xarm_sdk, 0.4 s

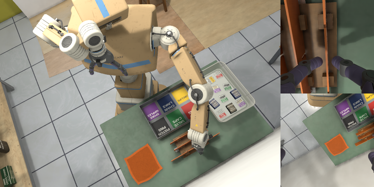R 254 44 618, 9 0 -100, 0 100 0, 126, tips 0 -74 146, 0 74 147. L 440 454 54, 0 0 -100, 83 56 0, 13, tips 0 15 146, 0 -15 147. Base. Camera 658 331 1440, -36 -16 -92, -10 99 -13
right.set_servo_cartesian([254.1, 44.3, 617.9, -179.9, 5.4, 180.0])
right.set_gripper_position(850)
right.move_thumb(0.0, -74.4, 146.1)
right.move_index(0.0, 73.6, 146.7)
left.set_servo_cartesian([440.0, 454.1, 53.7, 180.0, 0.0, 124.2])
left.set_gripper_position(90)
left.move_thumb(0.0, 15.2, 145.9)
left.move_index(0.0, -14.7, 146.7)
base.move(0.0, 0.0, 0.0)

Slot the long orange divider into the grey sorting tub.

right.set_servo_cartesian([254.1, 44.3, 617.9, -180.0, 5.4, 180.0])
left.set_servo_cartesian([439.0, 454.2, 52.6, 180.0, 0.0, 124.2])
left.set_gripper_position(0)
left.move_thumb(0.0, 7.2, 145.9)
left.move_index(0.0, -6.8, 146.7)
base.move(0.0, 0.2, 0.0)
